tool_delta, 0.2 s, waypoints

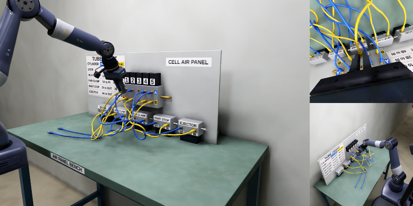R -165 159 1121, 26 89 36, -80 -1 60, 11. Base. Camera 390, 0 20 98, 100 1 0

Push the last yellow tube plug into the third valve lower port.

R484480526501500502489 B500500500
